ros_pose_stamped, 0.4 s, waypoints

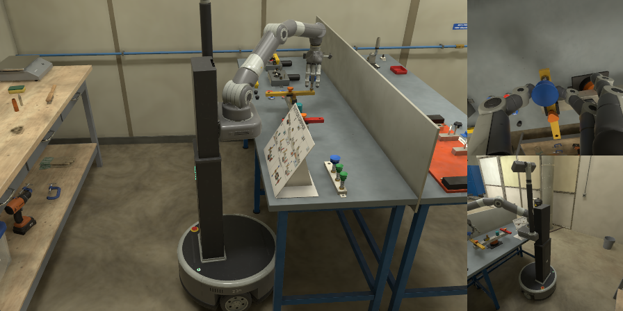R 591 483 212, 0 0 -100, -32 -95 0, 35, tips 0 -30 175, 30 94 177, 0 28 177, -30 98 176. Base. Camera -217 -1758 1078, 12 85 -51, 99 -15 -1
pose: {position: {x: 0.5907, y: 0.4834, z: 0.2116}, orientation: {x: -0.987, y: 0.163, z: -0.001, w: 0.000}}
gripper: {position: 0.0349}
thumb: {thumb_x: 0.0000, thumb_y: -0.0304, thumb_z: 0.1749}
index: {index_x: 0.0303, index_y: 0.0943, index_z: 0.1766}
middle: {middle_x: 0.0000, middle_y: 0.0278, middle_z: 0.1772}
ring: {ring_x: -0.0303, ring_y: 0.0976, ring_z: 0.1755}
base: {forward: 0.0000, left: 0.0000, turn_left: 0.000}

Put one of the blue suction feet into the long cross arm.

pose: {position: {x: 0.5901, y: 0.4832, z: 0.2021}, orientation: {x: -0.987, y: 0.163, z: -0.001, w: 0.000}}
gripper: {position: 0.0199}
thumb: {thumb_x: 0.0000, thumb_y: -0.0079, thumb_z: 0.1672}
index: {index_x: 0.0303, index_y: 0.0942, index_z: 0.1767}
middle: {middle_x: 0.0000, middle_y: -0.0070, middle_z: 0.1631}
ring: {ring_x: -0.0303, ring_y: 0.0973, ring_z: 0.1757}
base: {forward: 0.0001, left: 0.0000, turn_left: 0.000}
